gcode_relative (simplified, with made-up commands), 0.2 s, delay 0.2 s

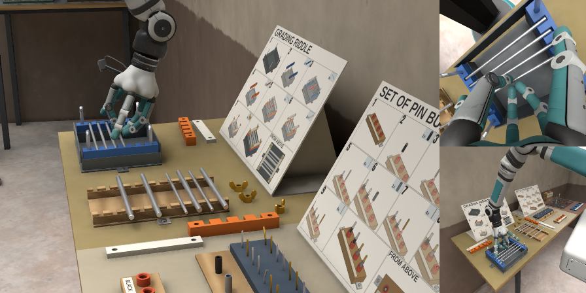R 524 38 60, -37 3 -93, 92 -11 -37, 9, tips 0 -12 147, 98 -32 141, 8 10 147, -8 10 147, -98 -32 141. Base. Camera 145 -1547 578, 34 88 -33, 93 -37 -1

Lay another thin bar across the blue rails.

G91 G1 X1.0 Y-30.7 Z20.1 A-0.5 B-2.5 C0.0 S10.1
M100 (index) 2.9 -1.3 -2.7
M100 (little) -1.7 -0.5 -1.1
